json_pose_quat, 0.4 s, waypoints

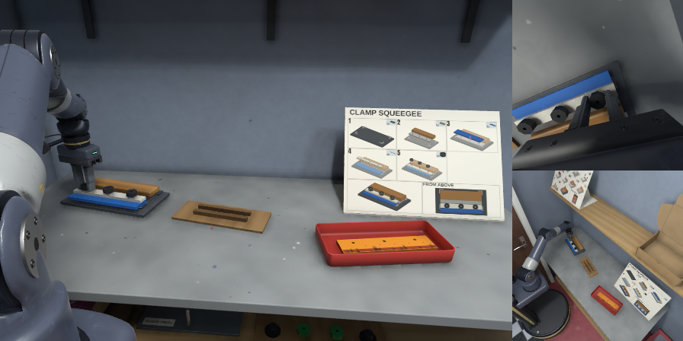R 647 259 51, 0 0 -100, 30 95 -1, 29. Base. Camera -174 -291 458, 92 7 -38, 8 -100 1
{"arm": {"position": [0.647, 0.259, 0.051], "rotation": [0.002, -0.151, -0.989, 0.002], "gripper": 0.029}, "base": [0.000, 0.000, 0.000]}

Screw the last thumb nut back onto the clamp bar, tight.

{"arm": {"rotation": [0.001, -0.577, -0.817, 0.006], "gripper": 0.021}}
